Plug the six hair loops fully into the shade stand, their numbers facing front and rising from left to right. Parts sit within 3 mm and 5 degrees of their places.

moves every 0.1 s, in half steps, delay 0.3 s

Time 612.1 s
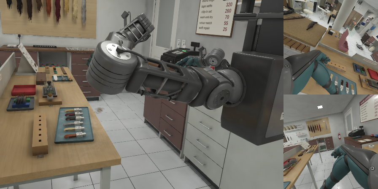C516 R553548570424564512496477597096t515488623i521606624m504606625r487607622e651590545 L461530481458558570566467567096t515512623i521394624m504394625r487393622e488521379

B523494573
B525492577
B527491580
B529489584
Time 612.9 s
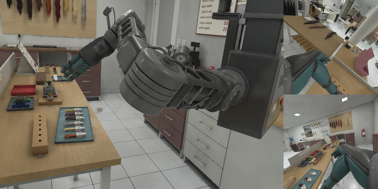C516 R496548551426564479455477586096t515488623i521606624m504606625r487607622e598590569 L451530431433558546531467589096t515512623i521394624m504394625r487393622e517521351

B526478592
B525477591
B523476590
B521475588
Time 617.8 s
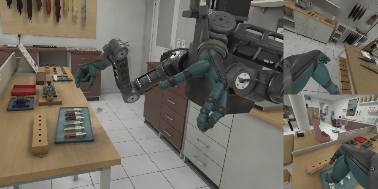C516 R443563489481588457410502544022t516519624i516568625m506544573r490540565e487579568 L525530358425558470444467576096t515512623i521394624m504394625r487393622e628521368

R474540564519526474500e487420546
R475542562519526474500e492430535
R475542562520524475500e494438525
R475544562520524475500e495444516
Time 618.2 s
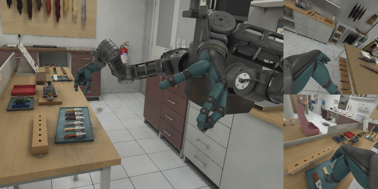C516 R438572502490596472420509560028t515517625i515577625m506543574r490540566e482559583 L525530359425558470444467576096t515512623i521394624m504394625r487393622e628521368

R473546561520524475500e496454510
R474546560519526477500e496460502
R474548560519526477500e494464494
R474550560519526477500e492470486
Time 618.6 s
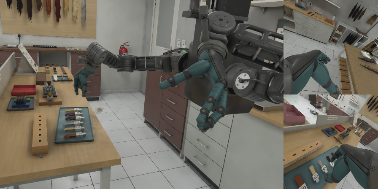C516 R433581516504599487434513574028t515517625i515577625m506543574r490540566e481547587 L525530359425558470444467576096t515512623i521394624m504394625r487393622e628521368

R477552556520526475500e492480479
R479554553520526475500e490484470
R480554544519524477500e486482458
R481550538519524477500e487486449
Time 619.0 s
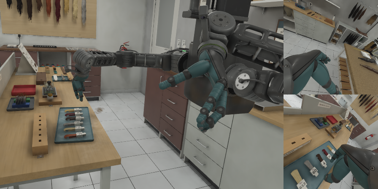C516 R428591528519598498451511587028t515517625i515577625m506543574r490540566e479541584 L525530359425558470444467576096t515512623i521394624m504394625r487393622e628521368

R487542525517524477500e484488438
R491534514516522479500e486492432
R494522506512516484500e489494441
R496510502509510489500e493494458
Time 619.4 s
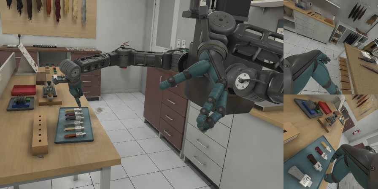C516 R425601538536593507469506595028t515517625i515577625m506543574r490540566e477538574 L525530359425558470444467576096t515512623i521394624m504394625r487393622e628521368

Re498496477
R500502500503502499500
hold
hold
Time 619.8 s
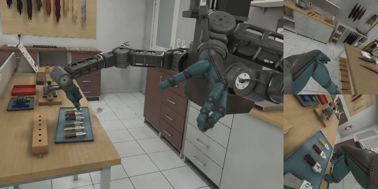C516 R425605539546588509479501598028t515517625i515577625m506543574r490540566e476537565 L525530359425558470444467576096t515512623i521394624m504394625r487393622e628521368

hold
R497516501e499498490 Le500502500
R492532502e497502479
R489550503e498518473
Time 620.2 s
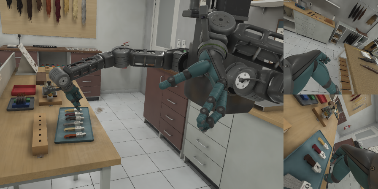C516 R425605539546588510480500598028t515517625i515577625m506543574r490540566e476537565 L525530359425558470444467576096t515512623i521394624m504394625r487393622e628521368

R488554504502500501500e500528474
R492546505
R496526502502500501500
R497510501
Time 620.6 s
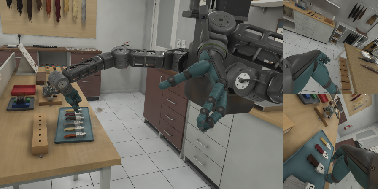C516 R423612539547588510480500598028t515517625i515577625m506543574r490540566e475540560 L525530359425558470444467576096t515512623i521394624m504394625r487393622e628521368

hold
hold
hold
hold
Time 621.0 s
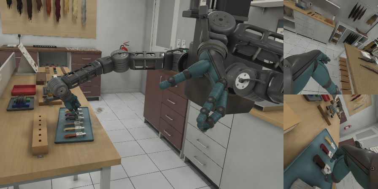C516 R422617540546588510480499598028t515517625i515577625m506543574r490540566e475543559 L525530359425558470444467576096t515512623i521394624m504394625r487393622e628521368

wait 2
R500504500t500507500i500495500
R500510500501500498500
R501514498i500495500
R501516498t500505500i500495500
R500516500t500505500i500495500
R500512500t500505500i500495500
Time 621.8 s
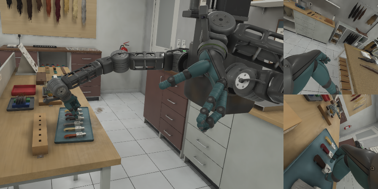C516 R422618540547588511480499598020t515523625i515573625m506543574r490540566e476544558 L525530359425558470444467576096t515512623i521394624m504394625r487393622e628521368

R500508500t500505500i500495500
R500506500t500501499i500498499
Rt500507498i501492498m500500499r500500499
Rt501513496i502487496m500500497r500500497
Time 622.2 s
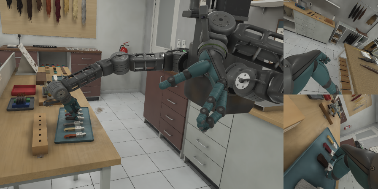C516 R422620540547588511480499598013t515528625i515569626m506543574r490540566e476545557 L525530359425558470444467576096t515512623i521394624m504394625r487393622e628521368

Rt502516496i502485496
Rm500500497r500500497
Rt502515496m500500497r500500497
R501498498501500503500m500500497
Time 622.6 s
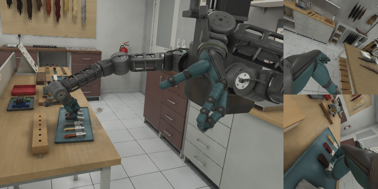C516 R422621540547588511480499598011t515529624i515567625m506543572r490540564e476545557 L525530359425558470444467576096t515512623i521394624m504394625r487393622e628521368

R501492498500498507500m500500497r500500497
R502476489495498516500
R500456477490498527500m500500497r500501497
R499446457488496535500
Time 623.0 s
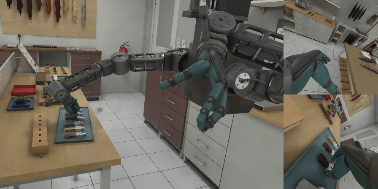C516 R422621540545589511479498598011t515529624i515567625m506543568r490540560e476545558 L525530359425558470444467576096t515512623i521394624m504394625r487393622e628521368

R499448438488496538500m500500497r500501498
R499456426487496536500e500462504
R497462422487496536500
R496468420488496538500m500501499r500501499
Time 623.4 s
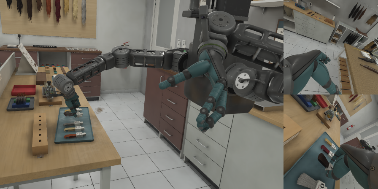C516 R422612532525597506477500597011t515529624i515567625m506543565r490541557e476536567 L525530359425558470444467576096t515512623i521394624m504394625r487393622e628521368

R495474417487496539500
R495478417487496539500
R495480417486496538500e499488471
R495482417486496538500e500490467
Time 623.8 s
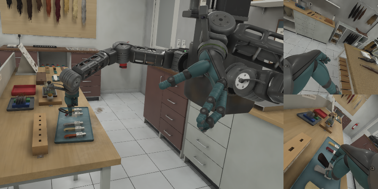C516 R420605515498600497474502596011t515529624i515567625m506544563r490542556e476531565 L525530359425558470444467576096t515512623i521394624m504394625r487393622e628521368

R494486416487496539500e501492461
R493490418487496539500
R492492415487496539500
R491496416487496539500
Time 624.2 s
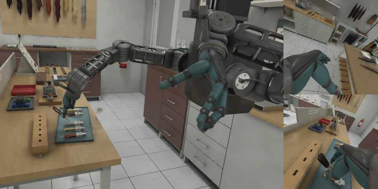C516 R418602498472595487470504595011t515529624i515567625m506544563r490542556e476529558 L525530359425558470444467576096t515512623i521394624m504394625r487393622e628521368

R491498416487496539500
R488502417487494539500e504544448
R486508418488494538500e508586458
R484514428488496538500e511620467
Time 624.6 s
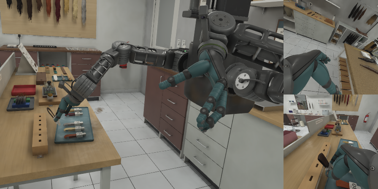C516 R415600481448583478466504594011t515529624i515567625m506544563r490542556e476531548 L525530359425558470444467576096t515512623i521394624m504394625r487393622e628521368

R485518441487496539500e519626477
R484522457487496539500e526618481
R486522473489496536500e530604490
R490520486492498528500e528582496
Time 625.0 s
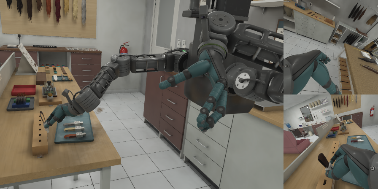C516 R411601465430565469462503592011t515529624i515567625m506544563r490542556e479551540 L525530359425558470444467576096t515512623i521394624m504394625r487393622e628521368

R492514497494498520500e521556501
Re512532503
hold
R502500501499500502500
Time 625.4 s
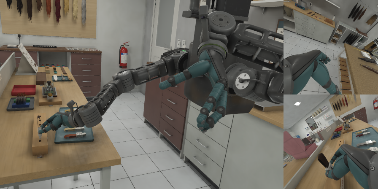C516 R409604461420548464460501592011t515529624i515567625m506544563r490542556e484568538 L525530359425558470444467576096t515512623i521394624m504394625r487393622e628521368

hold
hold
R502504497501500498500
R504506493502502497500e506508490
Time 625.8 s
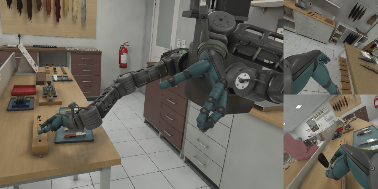C516 R409604461419546464459501591011t515529624i515567625m506544563r490542556e485570539 L525530359425558470444467576096t515512623i521394624m504394625r487393622e628521368

R504512493e511516490
R504516498e511520493
R502518501e511518497
R503518499e509518496
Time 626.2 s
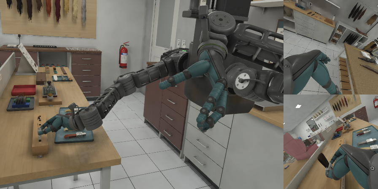C516 R410605460419547465460501592011t515529624i515567625m506544563r490542556e486571537 L525530359425558470444467576096t515512623i521394624m504394625r487393622e628521368

R503518499
hold
hold
hold
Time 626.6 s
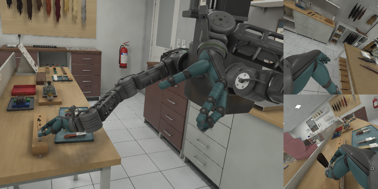C516 R410607460419547465460501592012t518529624i515567625m506544563r490542556e487574537 L525530359425558470444467576096t515512623i521394624m504394625r487393622e628521368

R501508503
R501502503t498515495m500501499r500501500e504508498
R500494504502502501500e507510500
R499488502e506508499
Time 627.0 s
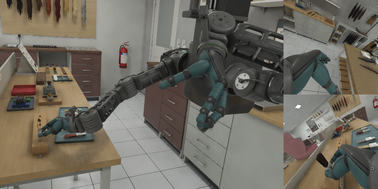C516 R410607460419547465460500592012t518529624i516567625m506544563r490542556e487574537 L525530359425558470444467576096t515512623i521394624m504394625r487393622e628521368

hold
R497492501
hold
hold
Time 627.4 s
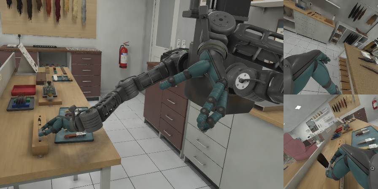C516 R409605460418546466461500592012t515529624i515567625m506545562r490543556e488576537 L525530359425558470444467576096t515512623i521394624m504394625r487393622e628521368

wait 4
R501502498495500497500
R500504496493500493500
R500508496
R499512497498498496500
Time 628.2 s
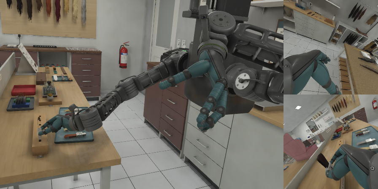C516 R409605460418546466461500592012t515529624i515567625m506545562r490543556e488576537 L525530359425558470444467576096t515512623i521394624m504394625r487393622e628521368

R503518499
R503518499500500500500
R503516499
hold
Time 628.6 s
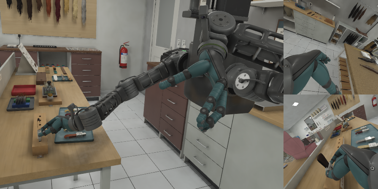C516 R410607459420548463460504592012t515529624i515567625m506545562r490543556e488576537 L525530359425558470444467576096t515512623i521394624m504394625r487393622e628521368

hold
hold
R502512501i502484496
R502518501
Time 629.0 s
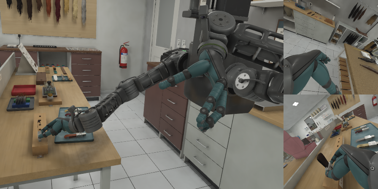C516 R410608459420547464461504592012t516529624i515567625m506545562r490543556e489577537 L525530359425558470444467576096t515512623i521394624m504394625r487393622e628521368

R502524501
R504526500
R504524500
R503516499
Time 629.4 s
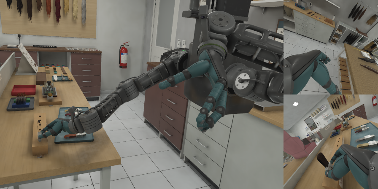C516 R410609459420547464461504592012t517530624i515567625m506545562r490543556e489577537 L525530359425558470444467576096t515512623i521394624m504394625r487393622e628521368

R500504500t497514496
R497496501
R497494501
hold
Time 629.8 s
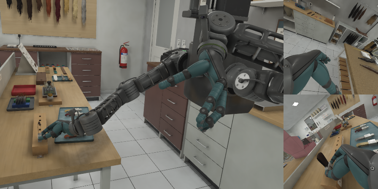C516 R410610459420547464461504592012t517529624i515567625m506545562r490543556e490578537 L525530359425558470444467576096t515512623i521394624m504394625r487393622e628521368

hold
hold
hold
R500500500t499511497i502488497
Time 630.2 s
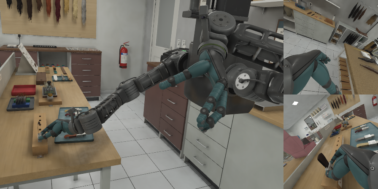C516 R410610459420548464461504592012t515529624i515567625m506545562r490543556e489578537 L525530359425558470444467576096t515512623i521394624m504394625r487393622e628521368

R500502500t500504499i501496499
R500504500t500499500i500501500
Rt500497500i500503500
R505500503503500495500t500495500i500505500
R513496513505500489500t499489500i500510500m500499505r500498504
R522488540508500479500t500491500i500507500m500498507r500497506
R526486568511500471500m500499508r500497507e489512566
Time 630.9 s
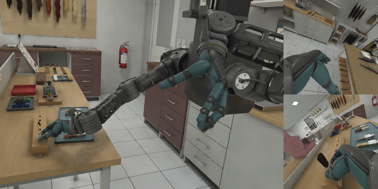C516 R410610460421550464461504592019t515524624i515572625m506545562r490543556e489578537 L525530359425558470444467576096t515512623i521394624m504394625r487393622e628521368

R523484592514500466500m500500506r500499506
R517488605516502463500m500500505
R507490613516502463500
R502494614516500463500r500500501
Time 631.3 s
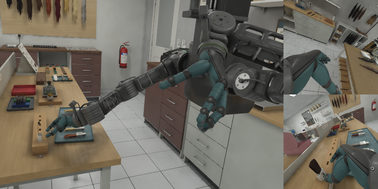C516 R415608472431565468462505592028t515517624i515577625m506544571r490540564e487579548 L525530359425558470444467576096t515512623i521394624m504394625r487393622e628521368

R497496614516500463500e492478577
R496496611516502463500e489466574
R492496611516502463500e491464567
R491500612514500462500
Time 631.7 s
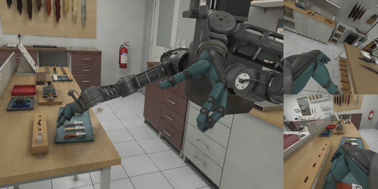C516 R417608495449583477463504593029t515517624i515577625m506543574r490540566e486578565 L525530359425558470444467576096t515512623i521394624m504394625r487393622e628521368

R491500612514500462500
R489502611516502463500
R488504610516502463500
R486506612516502463500e500472538
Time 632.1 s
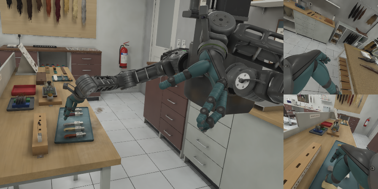C516 R416608518473595486464503593029t515517624i515577625m506543574r490540566e485572578 L525530359425558470444467576096t515512623i521394624m504394625r487393622e628521368

R486508612516500463500
R485510611516500463500
R484514608515500465500
R485516604515502465500
